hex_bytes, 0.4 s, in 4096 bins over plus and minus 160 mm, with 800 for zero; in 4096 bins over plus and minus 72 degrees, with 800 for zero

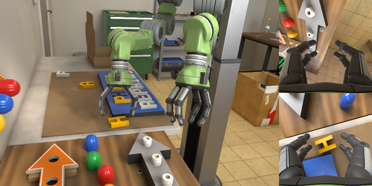R -54 411 781, 1 93 -38, -100 0 -2, 82, tips 18 -49 147, 18 49 147, -18 49 146, -18 -49 146. L 150 331 605, -9 93 -35, 86 25 45, 50, tips 18 33 147, 18 -33 147, -18 -33 147, -18 33 146. Base. Camera 1292, 2 39 92, 100 -6 0

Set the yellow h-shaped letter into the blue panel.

80280580C80080080058D8008008008008008008008008008008008008028037FB800800800993800800800800800800800800800800800800800800800
